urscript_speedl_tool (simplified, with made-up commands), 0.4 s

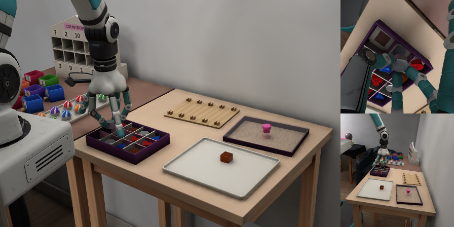R -183 555 1177, 1 100 -1, 80 0 60, 23, tips 0 -20 146, 103 -34 138, 13 18 147, -10 14 145, -107 -35 134. Camera 613, -2 42 91, 100 4 0

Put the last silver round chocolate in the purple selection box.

speedl(in_tool([0.005, -0.002, 0.030, 0.00, 0.01, 0.01]), a=5)
rq_move(241)
set_thumb([0.000, -0.001, 0.003])
set_index([-0.002, 0.002, 0.002])
set_middle([-0.002, -0.003, -0.001])
set_ring([0.000, 0.000, 0.000])
set_little([0.000, 0.000, 0.000])
